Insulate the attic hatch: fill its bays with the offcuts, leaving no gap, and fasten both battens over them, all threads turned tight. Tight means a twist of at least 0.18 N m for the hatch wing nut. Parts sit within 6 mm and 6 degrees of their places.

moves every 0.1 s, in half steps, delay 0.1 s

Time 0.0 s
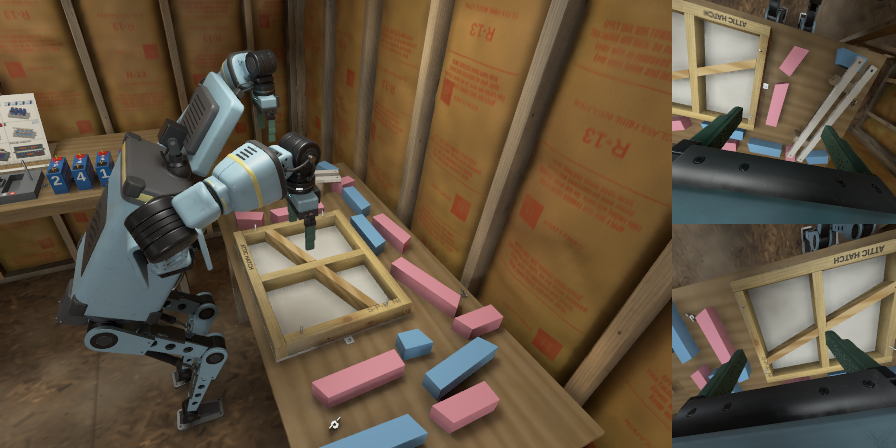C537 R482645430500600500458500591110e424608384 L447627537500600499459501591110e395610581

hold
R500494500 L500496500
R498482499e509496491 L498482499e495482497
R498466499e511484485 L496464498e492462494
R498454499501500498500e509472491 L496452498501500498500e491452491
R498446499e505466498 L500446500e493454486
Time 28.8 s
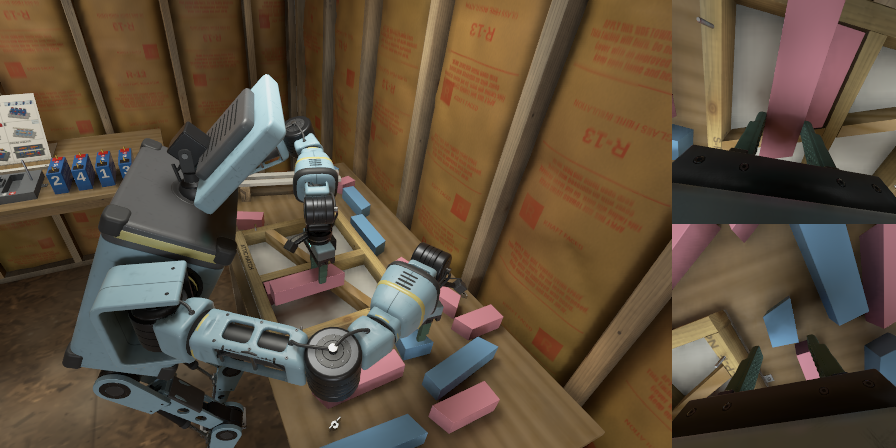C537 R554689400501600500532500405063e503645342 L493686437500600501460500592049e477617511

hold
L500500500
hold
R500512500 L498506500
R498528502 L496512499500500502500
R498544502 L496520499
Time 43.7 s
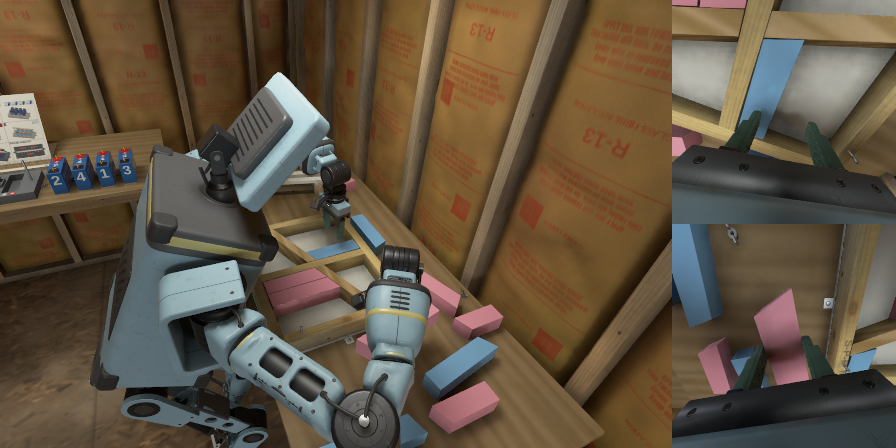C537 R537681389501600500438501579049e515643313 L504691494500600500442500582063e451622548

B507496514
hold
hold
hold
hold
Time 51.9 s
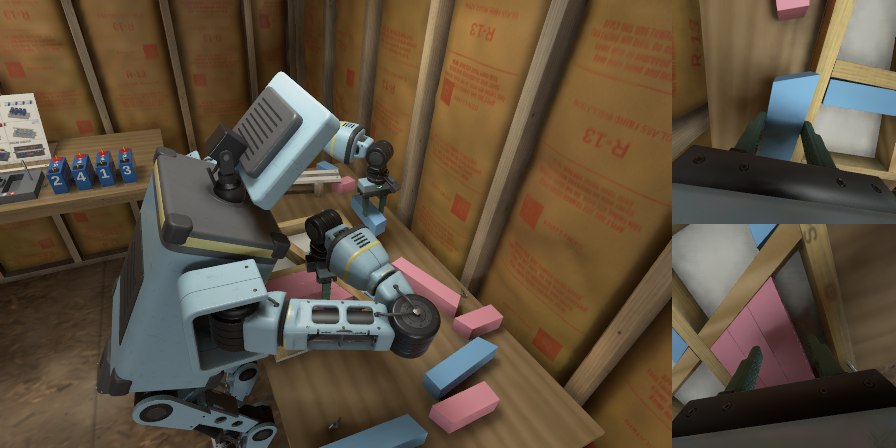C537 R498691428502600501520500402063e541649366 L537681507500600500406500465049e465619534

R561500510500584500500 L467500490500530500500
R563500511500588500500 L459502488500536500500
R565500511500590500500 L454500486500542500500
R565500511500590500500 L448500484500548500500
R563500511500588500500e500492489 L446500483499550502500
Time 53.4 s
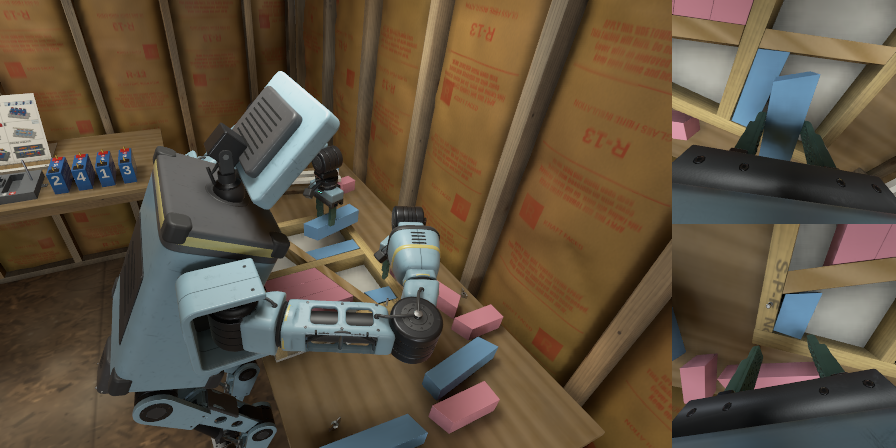C537 R549690438502600500424501565063e541646361 L496680494500600500440500580049e444618550

R564500513501588498500 L469506491500530500500
R563502511499588497500 L475514493499522502500
R563500511500588500500 L485522495499514502500
R563500511500588500500 L493526497500508500500
R565500511501590498500e498492534 L496520498
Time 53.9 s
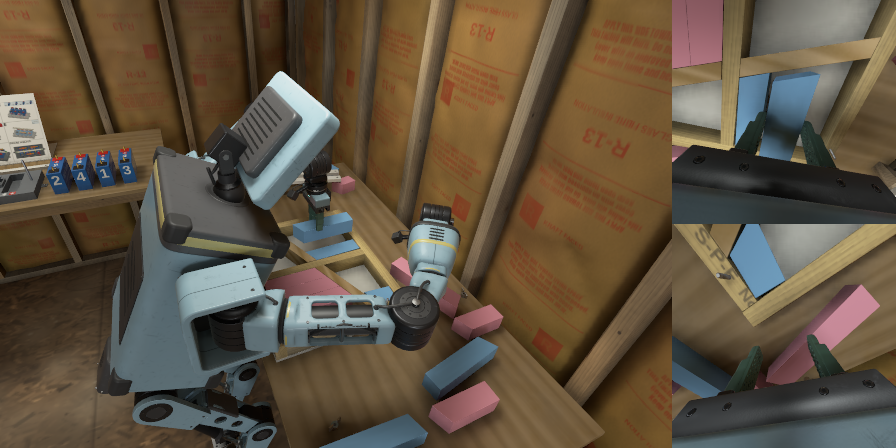C537 R567689442501600500498500600063e541646368 L490684492500600500459500591049e441620552

R563500511501588498500e497490536 L498514499
R557498510501580498500e496492540
R549500509500568500500
R534500507500548500500
R521504503500530500500
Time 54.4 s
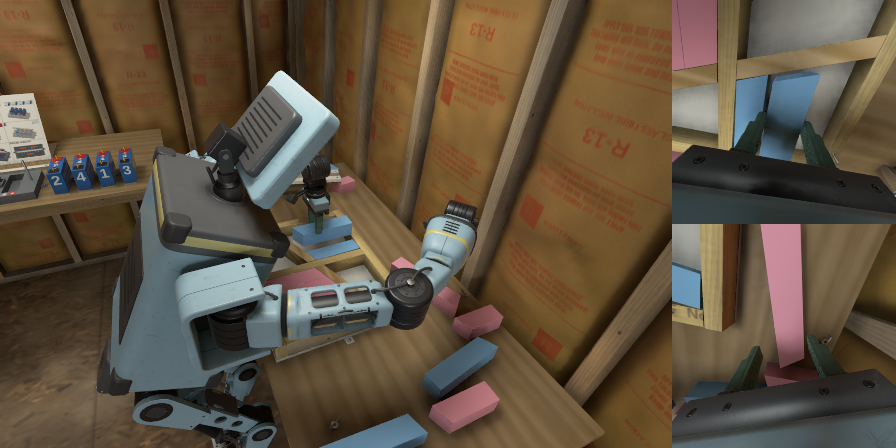C537 R582689445501600500566499575063e540644379 L489686492501600500460500592049e442621553

R510500502501514498500
hold
hold
hold
R500514500 L500508500
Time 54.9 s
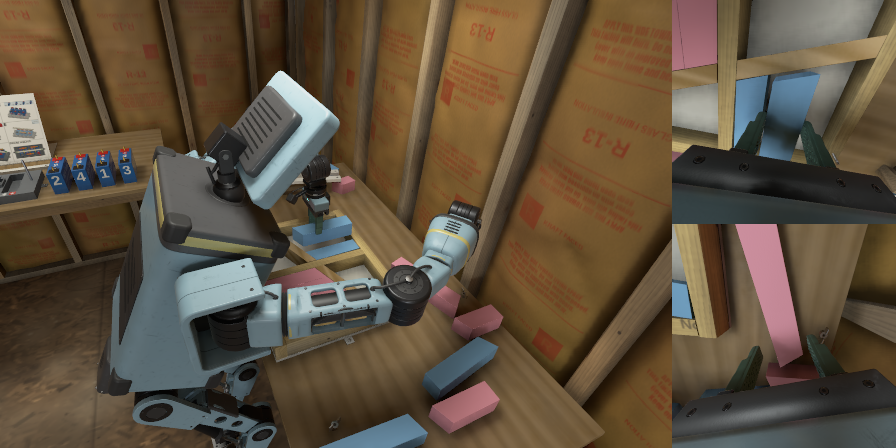C537 R584689445501600501573499569063e540644381 L489686492501600500460500592049e442621553

R500532500 L500514500
R500550500 L500522500
R499554502 L500526500
R499546502 L501532498
R500532500498500499500 L501534498
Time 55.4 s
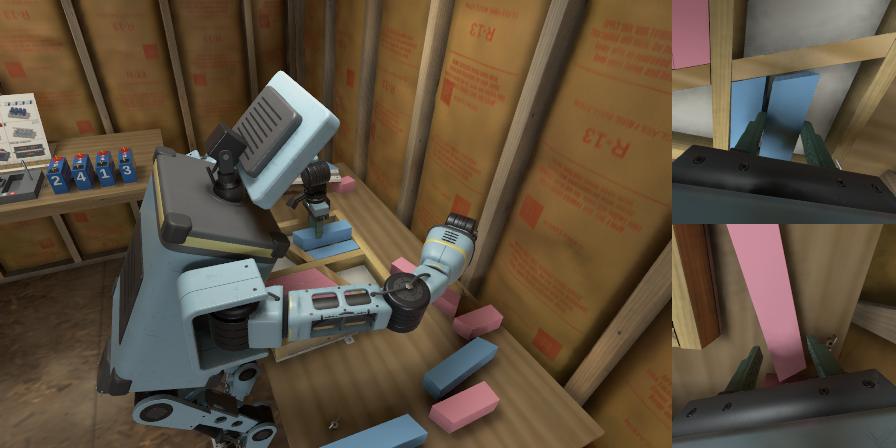C537 R584700445501600501572499569063e539649381 L489692492501600500460500592049e443623553

R500516500 L504534495
L506532492
L506526492
L505516494
Le507496494
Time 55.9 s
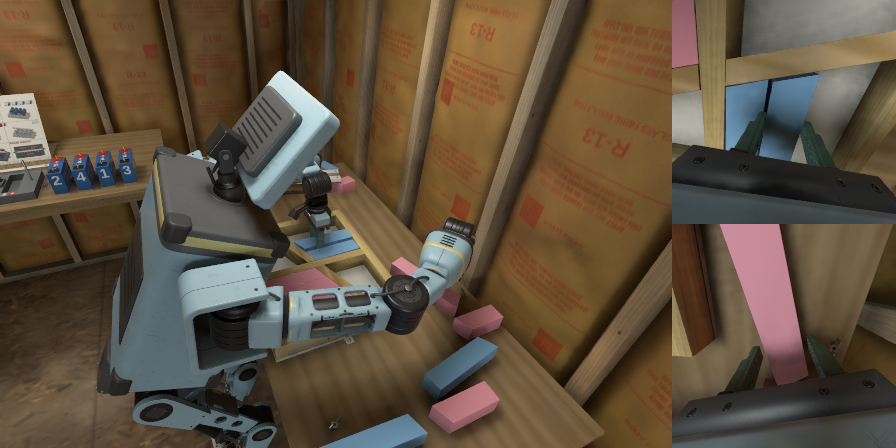C537 R584703445502600500572499569063e539651381 L491700491501600500460500592049e446628552

hold
hold
hold
hold
R500498500500500500484 L500500500500500500514
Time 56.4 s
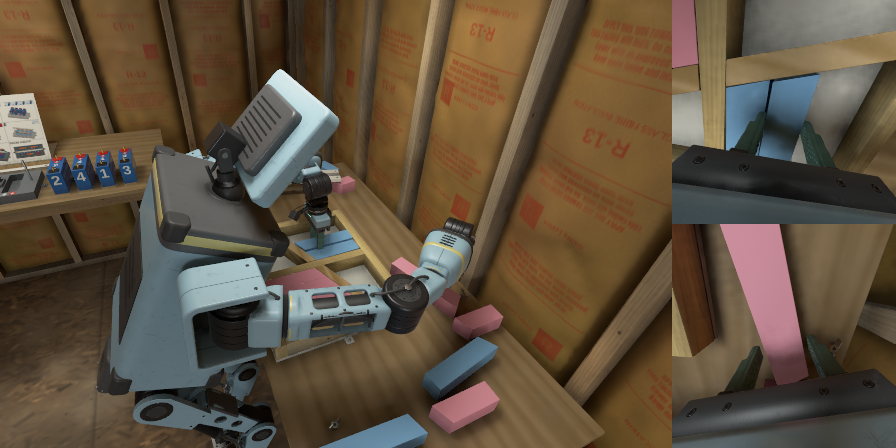C537 R584703445502600500572499569063e539651382 L491700490501600500460500592049e447627552

hold
hold
hold
R500494500 L500496500
R500484500 L500486500
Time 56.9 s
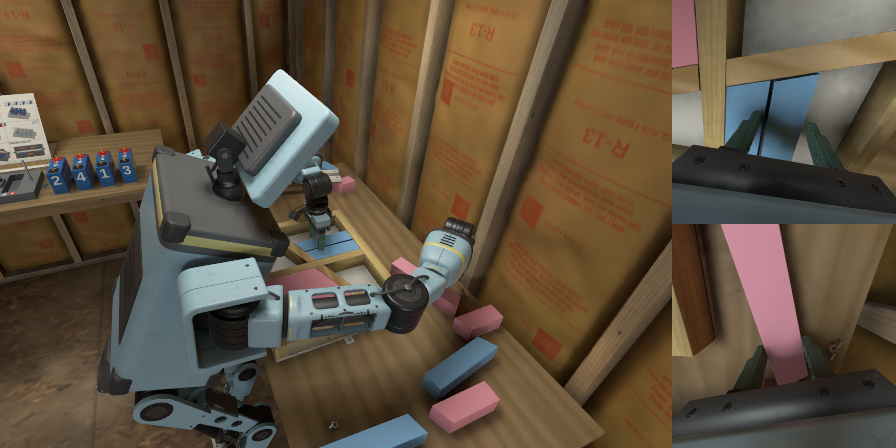C537 R584702445502600500572499569049e539651382 L491700490500600500460500592063e447627552

R500462500 L500474500
R500438500 L498462499
R500422500 L500460500
R500420500 L500470500
R500432500e498460504 L500482500
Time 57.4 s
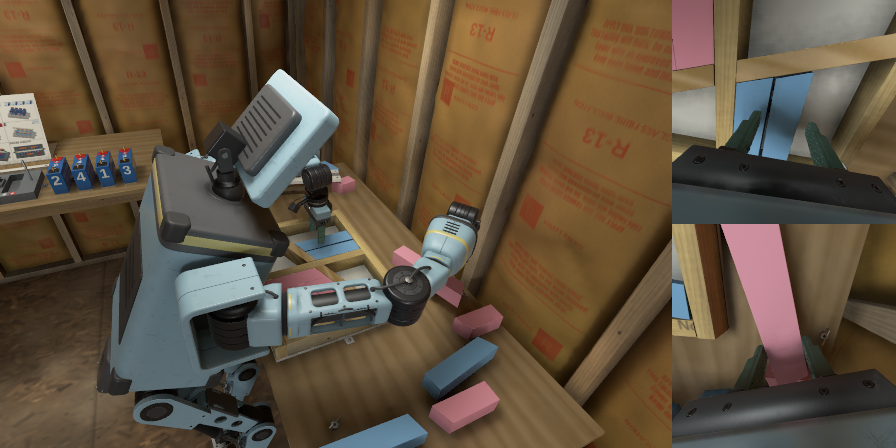C537 R584688445502600500572499569049e539645382 L491692490501600500460500592063e446624552

R500454500
R500476500
R499488502
R500498500
hold
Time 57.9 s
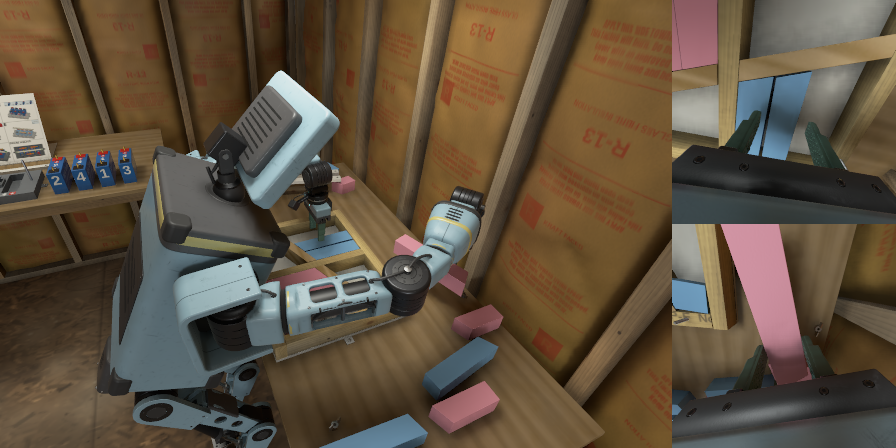C537 R584679445502600500572499569049e539639383 L491691490501600500460500592063e445623552

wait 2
R493502497500496500500 L494500513500496500500e488494503
R485500495500492500500 L487500529500490500500
R471498491500486500500 L476498555500482500500
R457498489502480501500 L465498579500474500500
R442502483500472500500e507504446 L452500599500466500500
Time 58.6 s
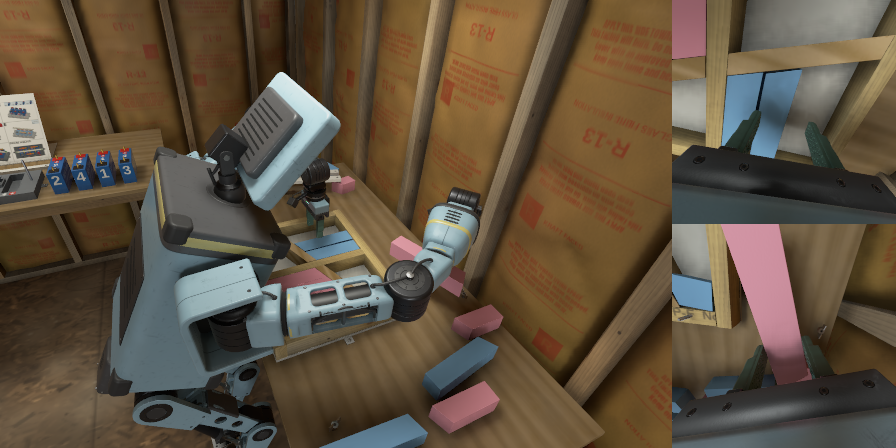C537 R581679444502600500568499573049e540640379 L488690497501600500453500588063e438624555

R428500479500466500500e504502441 L442500610502460501500
R417498476500460500500e503504440 L433500612502458501500
R409500473499456502500 L423502608500456500500
R407498474499454502500 L417500603500456500500
R405498473499456502500 L410500598502454501500
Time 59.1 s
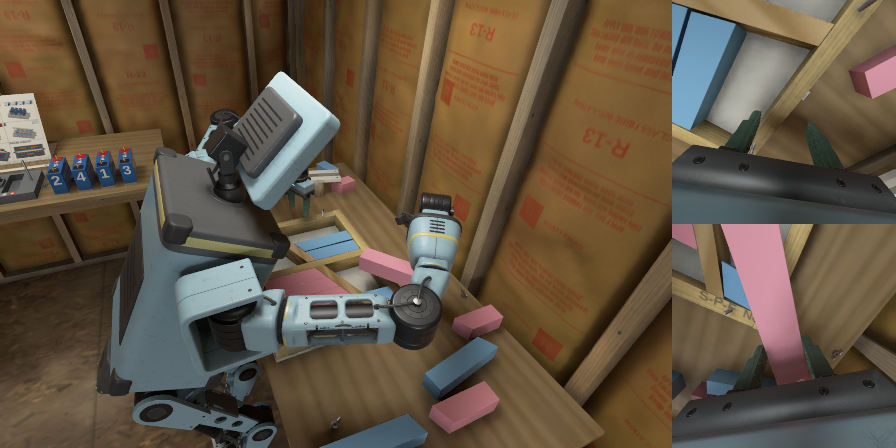C537 R563680438503600500544499590049e541641364 L474690523501600500427500569063e404633563

R405500473499456502500 L405500591502454501500
R407500472499454502500e496498470 L399500584502454501500
R407500472499454502500 L392500577501454503500
R405500473499454502500 L388498570501454503500
R407502474499456502500 L381500561502456501500e395538431
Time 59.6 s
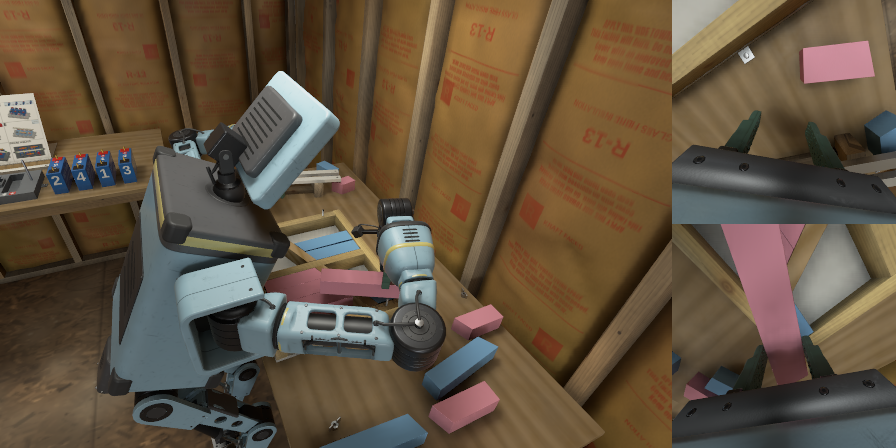C537 R535680430503600500499500600049e540642354 L446690549501600500404501528063e369649556

R412500476499458502500 L377500555502456501500e394510422
R425500477499464502500e499500502 L372500546501456503500e402482415
R436504480499470502500e500498500 L376498539501458503500e410464412
R456516487499478502500 L387496528502464501500e428458416
R473526492499486502500 L405496521500470500500e445466427
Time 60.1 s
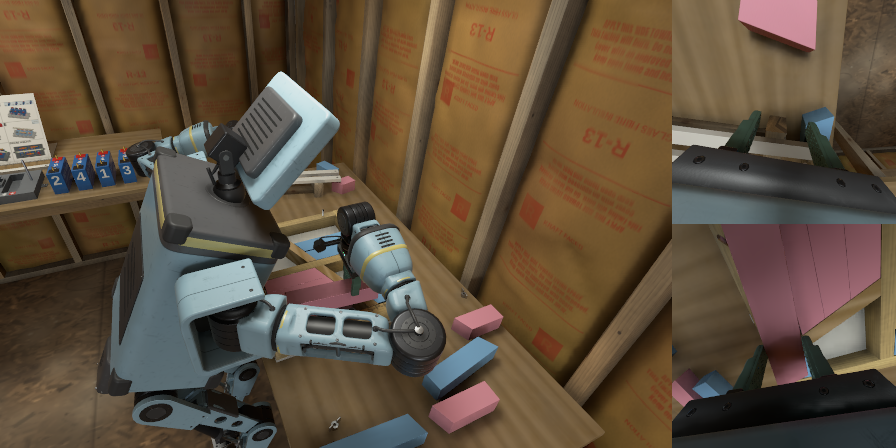C537 R515681423503600500466501594049e540643352 L416691562500600500400500491063e342650534

R486528498 L433498514500478500500e467480450
R496522500500498500500 L459500508502486501500
L482502505
hold
R500500500 L500500500
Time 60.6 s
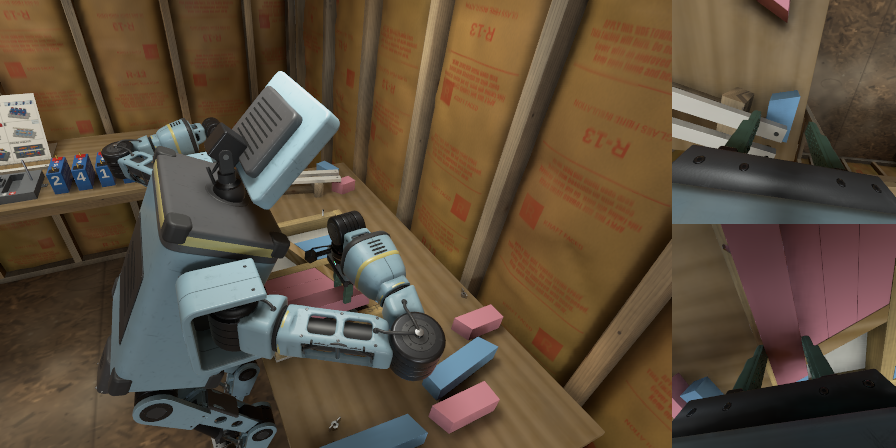C537 R510687422502600500458501591049e540646352 L396690566501600501405501470063e333645522

hold
R500502500
R500506500502500501500
R502512501
R500516500
R500518500
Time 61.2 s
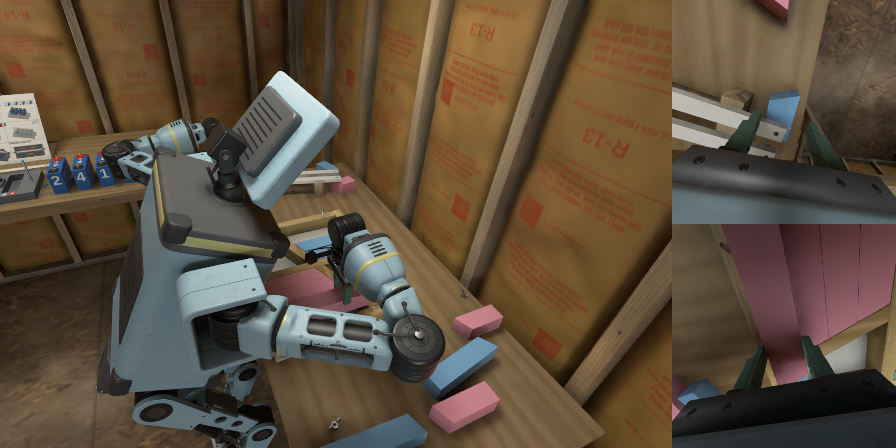C537 R510688422502600501458500591049e540647351 L396690567500600501405501470063e333645522

R500516500
R500512500
R500506500
hold
hold
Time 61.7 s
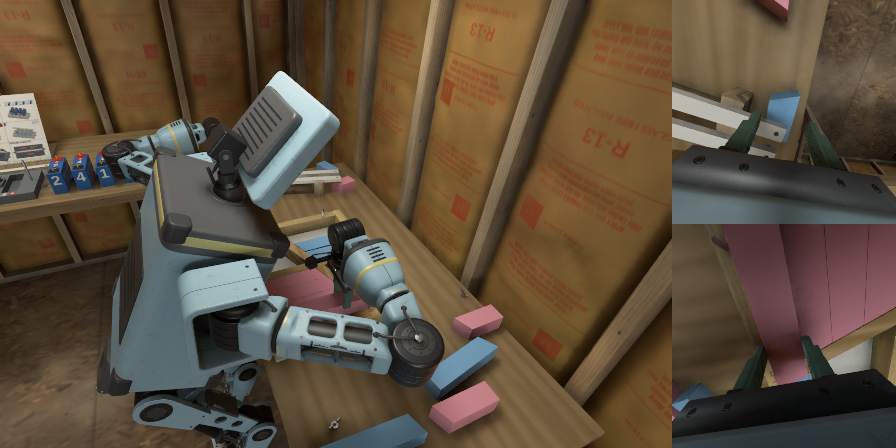C537 R510692422502600501458500591049e540649351 L396690567500600501405501470063e333645522

R500508500 L502512501
R500520500 L504526502498500499500
R500530500 L504538500
R500534500 L503542499e502508501
R500528500 L500538500e502510501
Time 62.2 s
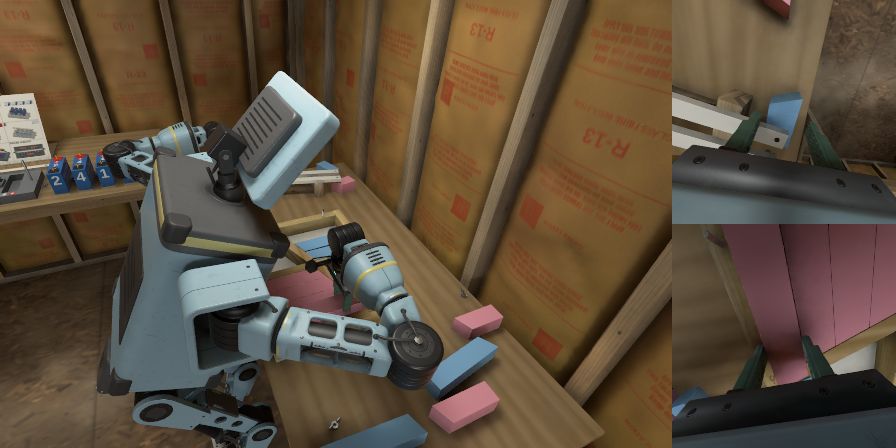C537 R510695422502600501458500591049e539651350 L397695567500600500405501470063e334646522

R500520500 L500532500e502504501
R500510500 L500528500e502502501
L501522498e502506501
L500512500
hold
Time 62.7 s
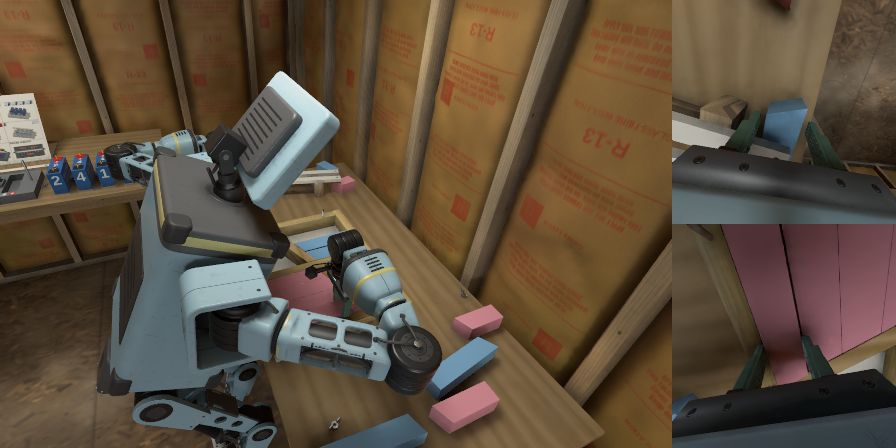C537 R510700422502600501458500591049e539654350 L397703567500600500405500470063e334647522

hold
R500502500500500500514 L500498500500500500484
hold
hold
hold
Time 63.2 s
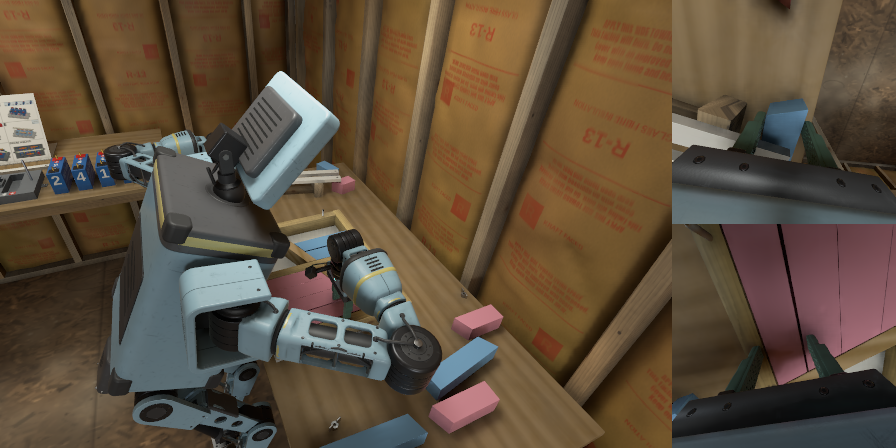C537 R510700422502600501458500591062e539654350 L397704567501600500405501470051e334647522

hold
R502494501 L496496498
R502484501 L489492495
R500468500 L478492490
R498458499 L467496485
R498462499 L462498481
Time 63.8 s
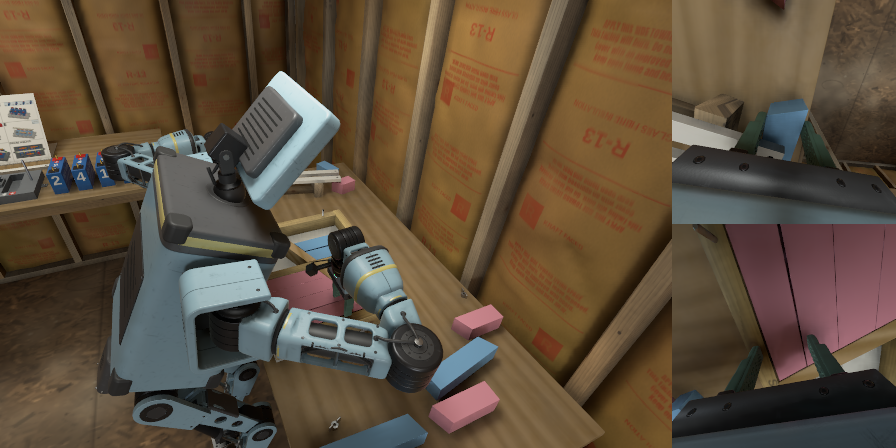C537 R510697422502600501458500591063e539652351 L396703566501600500405501470049e332647519

R500476500 L464498482e481502459
R500490500 L471492487e488504468
R500496500 L480482491e492498479
L489458495499500502500e497490492
L496436498e498486499
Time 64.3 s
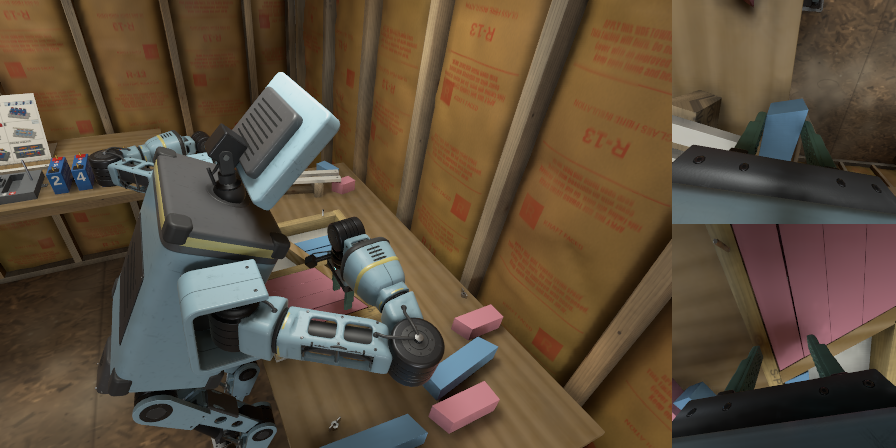C537 R510690422502600501458500591063e540649351 L386701562501600500405501470049e328647510

L500424500e500486504
L502424501
L502442501
L500464500
L500484500
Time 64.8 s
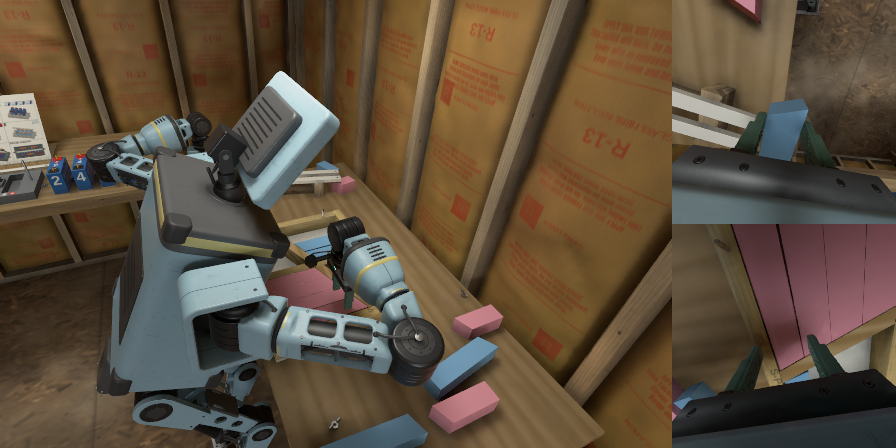C537 R510690422502600501458500591063e540649351 L386683562500600500405500470049e328642511

hold
hold
R505500498 L513500499500502500500
R513500495 L529500498500506500500
R526500492500498500500 L556500497500512500500e520502544
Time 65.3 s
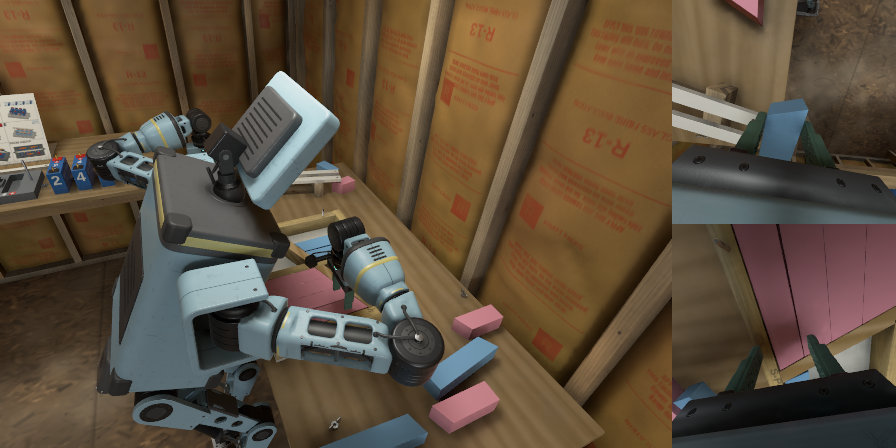C537 R510690422502600501458500591063e540649351 L386681562500600500405500470049e329641512

R536500488 L581500495500516500500e530494561
R548500482500498500500 L606498493500520500500e543468576
R558500478500496500500 L621500488500522500500e559470590
R569500474500496500500 L626500482500524500500e576494600
R576500472500496500500 L627500480501526498500e591508600
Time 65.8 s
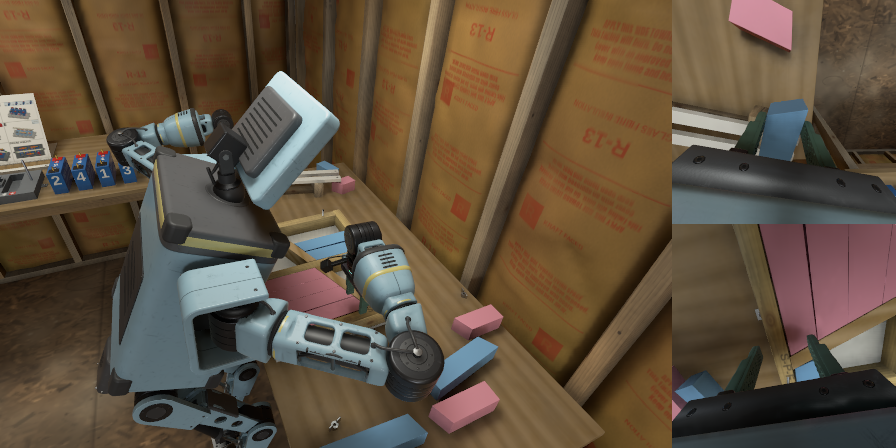C537 R519690418502600501456500590063e538649343 L407681560500600500401500483049e339637530

R577500471500494500500 L625500475501526498500e596516593
R577502469500494500500 L623500469498526499500
R577502469500496500500 L620500461498526499500
R577500471500496500500 L619502454500528500500
R577500471501496498500 L617500449501528498500
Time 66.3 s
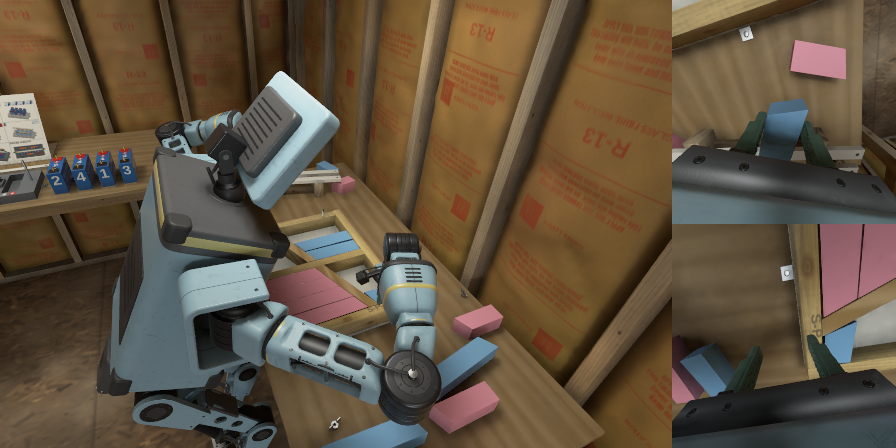C537 R541690410501600501452500587063e534649333 L444680551500600500401500510049e368641555

R578500471501496498500 L615500444501528498500
R578500471498494499500 L610500435500530500500e635516527
R577500471498494499500 L606500429500530500500
R577500471501496498500e499490497 L602498423501528498500
R577500471501496498500 L595502415498530499500
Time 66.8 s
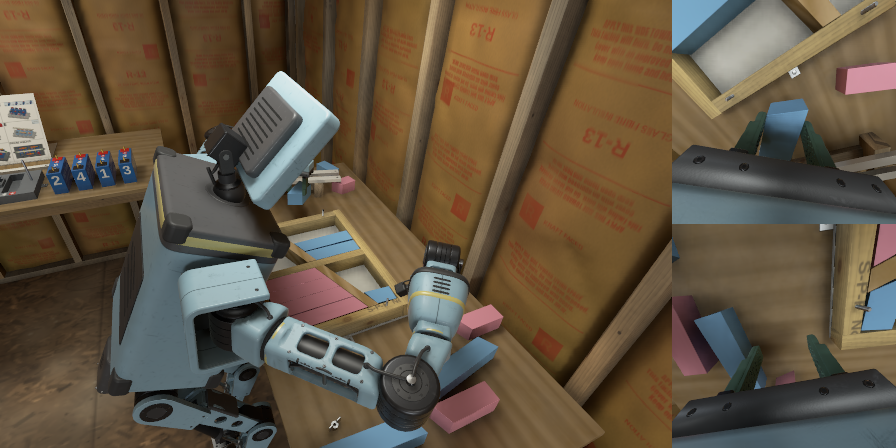C537 R563690403501600500447500585063e534649332 L474680535500600500407500537049e406646564

R577500471500496500500 L590500411498530499500e626498477
R574500472500496500500 L585500407498528499500e619480468
R569500472499496497500 L579500402501528498500e612472460
R563500476499496497500 L572500396501528498500e610482450
R552500482500496500500 L566500391498528499500e604492443
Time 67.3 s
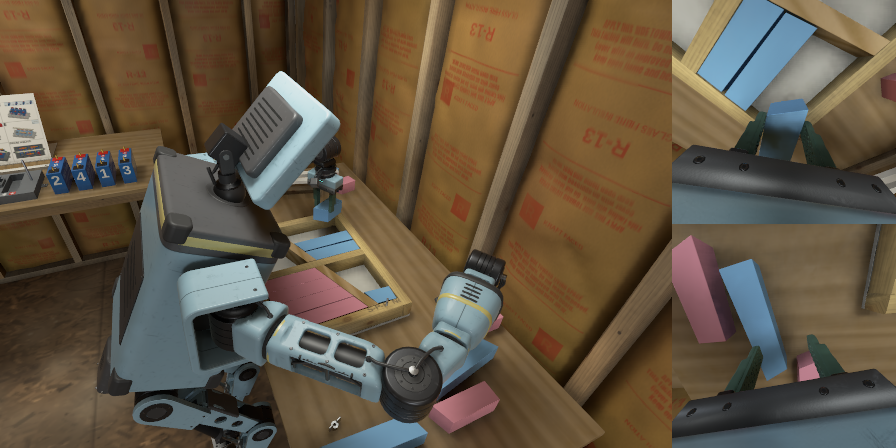C537 R583689395501600500444500583063e535647335 L498680510500600500420500560049e440644557

R539500487 L562500390498528499500
R526500490 L557500387501528498500
R516500494499498497500 L549500384501526498500
R508498497 L544500382498524499500
L540500380498524499500e570488411
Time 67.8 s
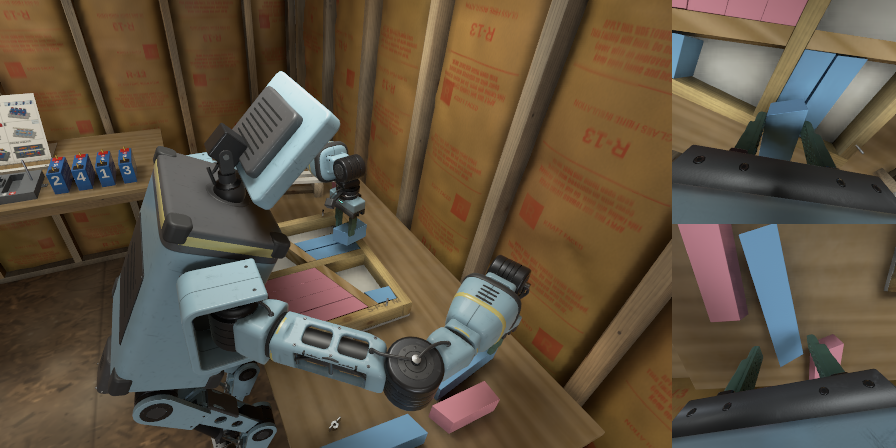C537 R593690392501600500442500582063e537647339 L514680480500600500439500579049e467642538

L537500383498524499500
L533500388500522500500
L524512408500518500500
L517520433499514497500
L509528465
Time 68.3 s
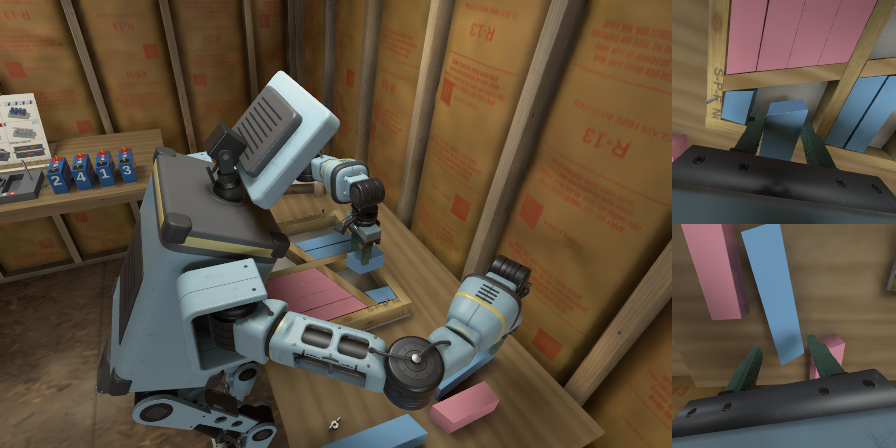C537 R594689392501600500442501581063e537646339 L523681449499600500456499590049e483641514

L503528488
L501518498500500500500
hold
hold
hold
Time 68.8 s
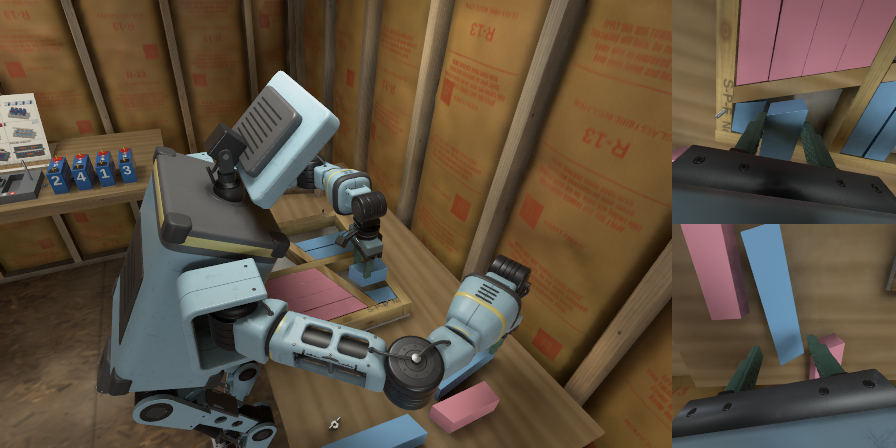C537 R594689392501600500442501581063e537646339 L524687444500600500459500591049e485644510

R498516499 L499506502
R496534500 L499514502501502498500
R495550502 L500522500
R495554502 L500526500
R497546501 L500530500
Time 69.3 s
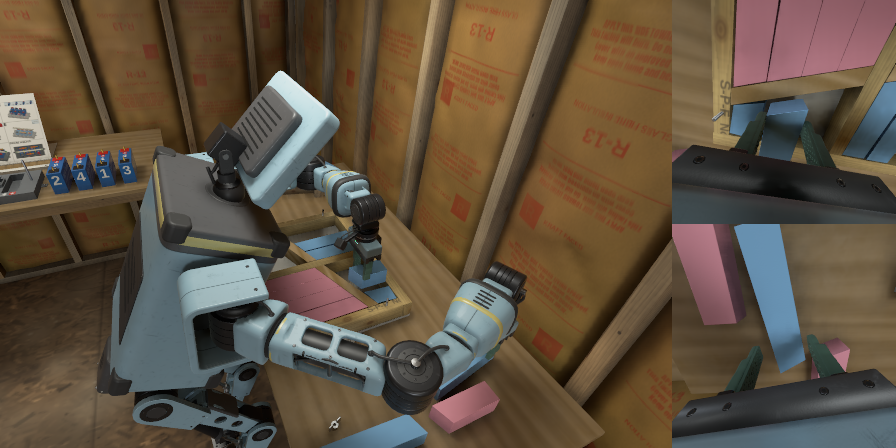C537 R593696392501600500442501581063e536649338 L524689444501600500460500592049e484645510

R498530499 L502534496
R500516500 L505534494e502512495
L507532490e505508489
L507524490
L504514491
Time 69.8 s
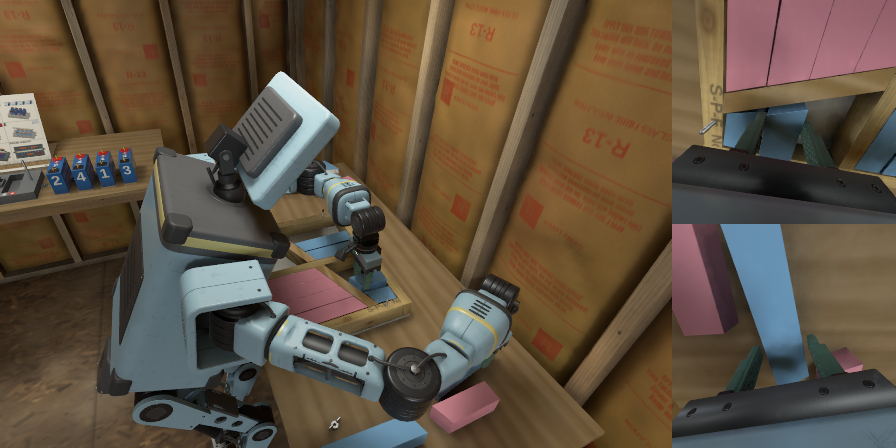C537 R593703392501600500442501581063e536653338 L525698443500600500460500592049e485649509

L502506495
hold
hold
R500500500500500500484 L500500500500500500514
hold
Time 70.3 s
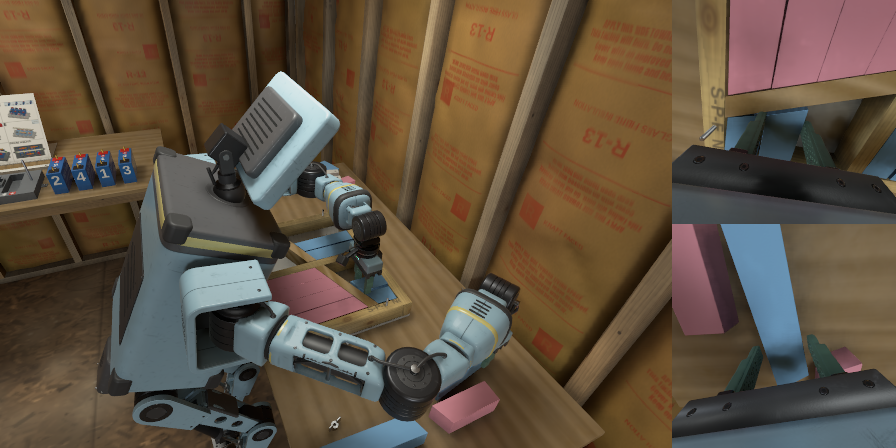C537 R593703392501600500442501581063e536653338 L526700442500600500460500592049e485650508

hold
hold
R500498500
R500488500 L500492500
R500474500 L500482500
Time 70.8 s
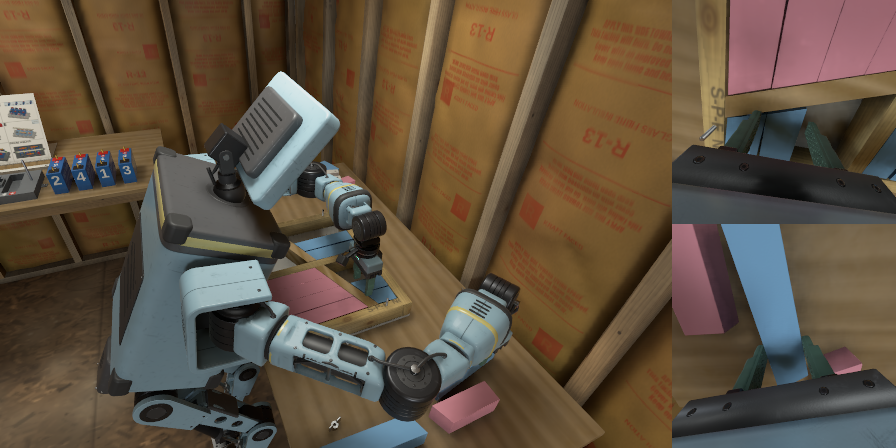C537 R593703392501600500442501581049e536653338 L526700442500600500460500592063e485650508

R500450500 L500468500
R500430500e502466501 L500460500
R500420500e501462503 L500464500
R500424500e500464504 L500476500
R500442500 L500488500
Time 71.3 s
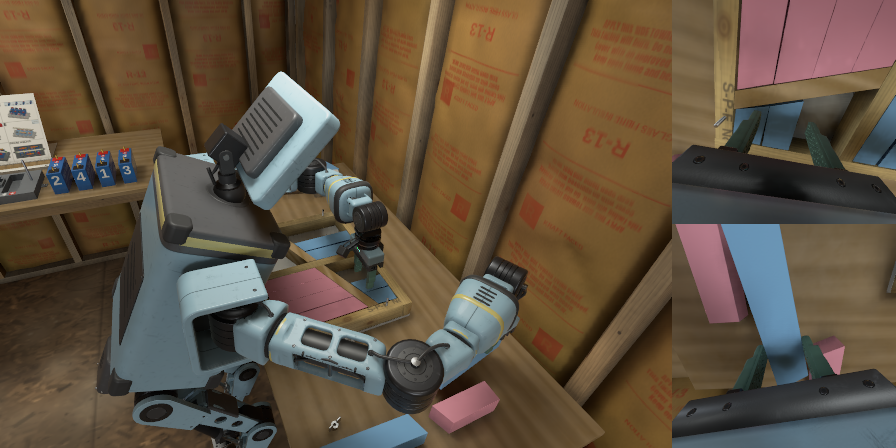C537 R592688392502600500442501581049e536646338 L526692442501600500460500592063e485646508

R500464500
R500484500
hold
hold
hold
B499503497
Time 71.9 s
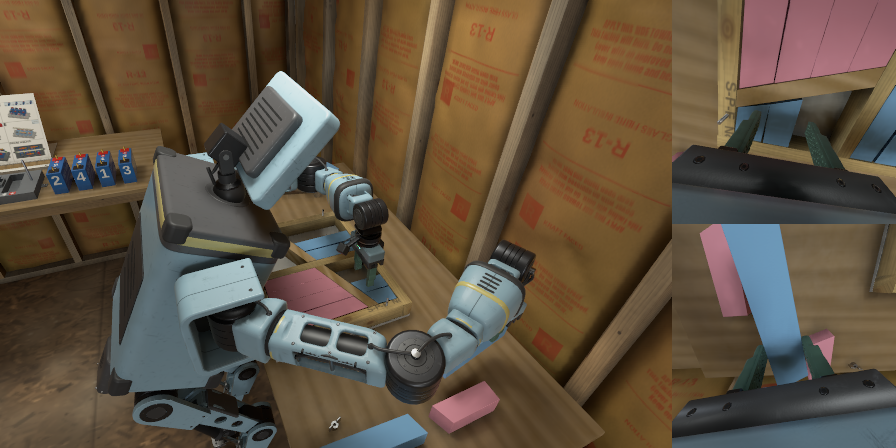C537 R592679392502600500442501581049e537642339 L526690442500600500460500592063e485645508

B499509493
B499515489
B498520485
B497525481
B497529477
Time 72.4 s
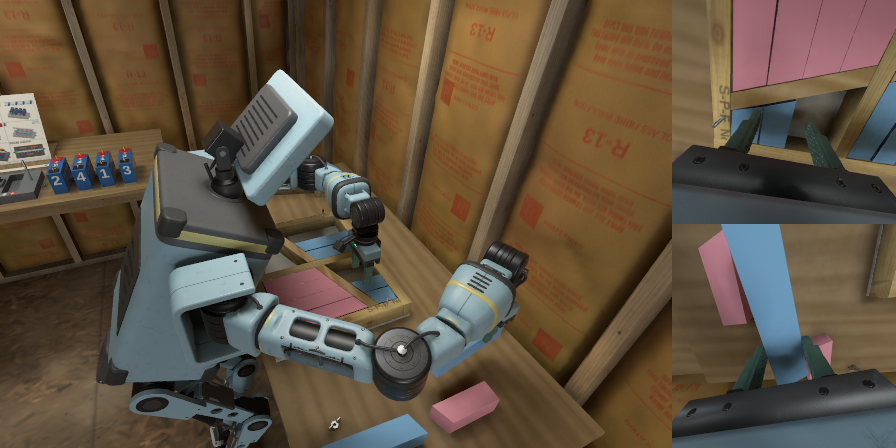C537 R589680391502600500444501583049e531642341 L524690444500600500463500593063e485645510

B497532474
B497534473
B496535472
B496535472
B497535473
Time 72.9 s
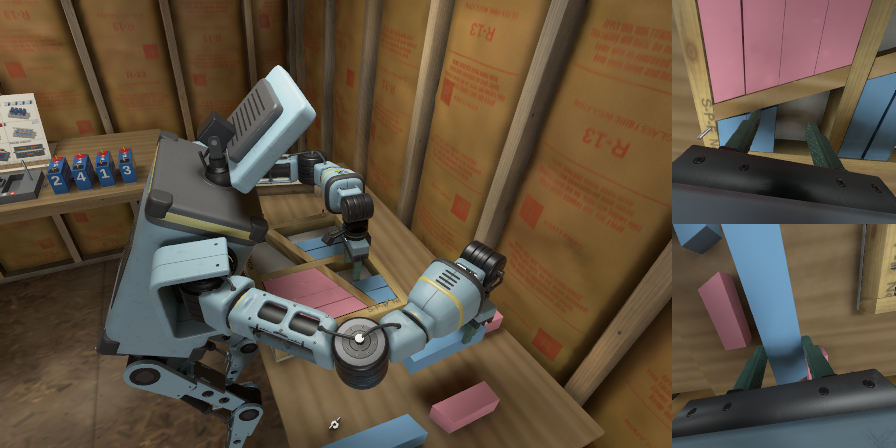C537 R577680390502600500453501588049e515642345 L518690449500600500472500596063e486645519

B497533475
B497529477
B498525480
B498520483
B498515488
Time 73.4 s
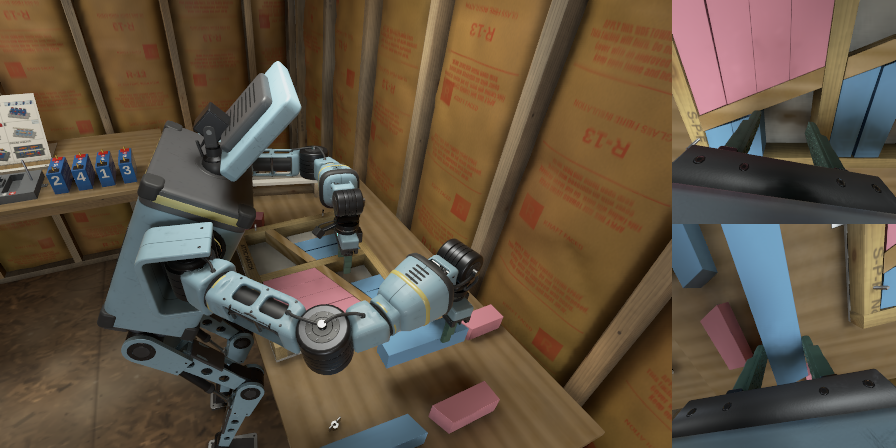C537 R566679391502600500461501592049e500642352 L512690454500600500481500598063e487645527

B499510492
hold
hold
hold
hold
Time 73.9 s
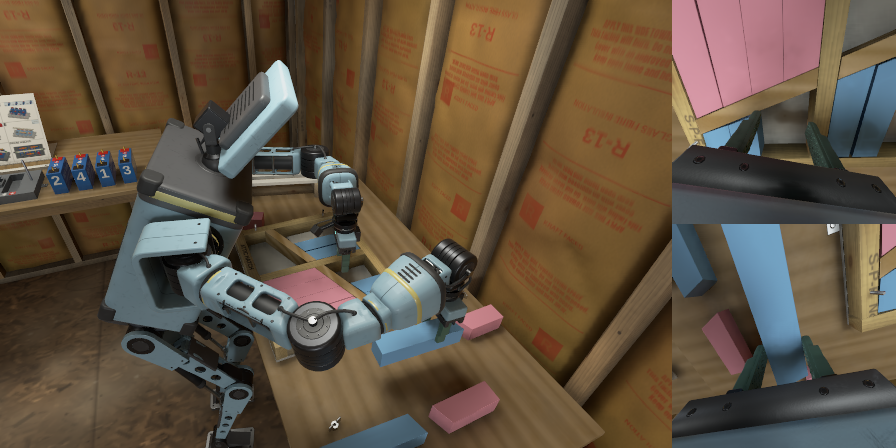C537 R563680391502600500464501593049e496642354 L511690456500600500483500599063e487645529

hold
hold
hold
hold
R495500507500494500500 L500500512500496500500
R489500516500488500500 L497500528500490500500
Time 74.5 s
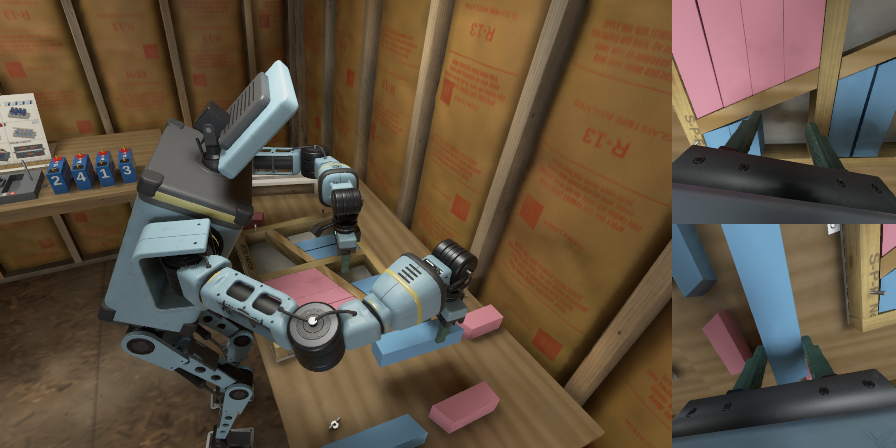C537 R563680391502600500464501593049e496642353 L511690456500600500483500599063e487645529

R479500529500478500500 L497500554500482500500
R468500543500466500500 L495500578500474500500
R457500560500452500500 L492500604500464500500
R447500574500440500500 L491500620500458500500e467502610
R439500585500434502500 L490500626500456502500e459500609
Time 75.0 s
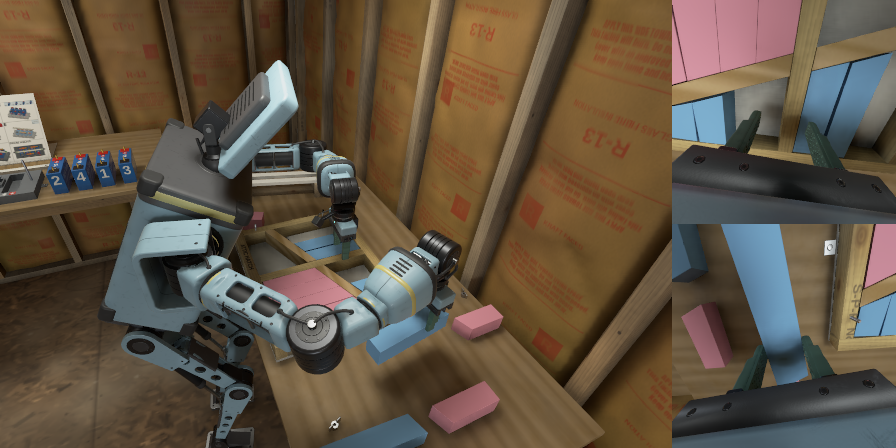C537 R557680398502600500445501583049e496643353 L510690469501600500468500595063e484647545

R436498588500430502500 L490500626500456502500e449502607
R436500590500426500500 L490500626500456500500e442502600
R433500592502426500500 L492498627502456500500e435500596
R433500592500428502500 L492500627502456500500e430502587
R434498590500428502500 L490500626500456500500e423502582
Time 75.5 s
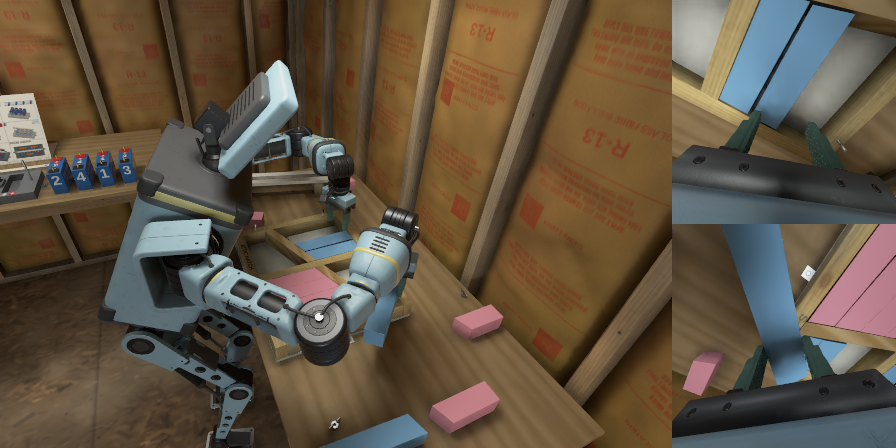C537 R538680424502600500403502526049e499644358 L507690507501600500429501570063e470647574

R434500590500426500500 L490500626500456500500e423500572
R434502590502426500500 L490500626500456502500e420498565
R435500592502428500500e522484561 L490500626500458502500
R435498592500428500500e520466570 L492500627502458500500
R434500590500428502500e519480578 L492500627502456500500
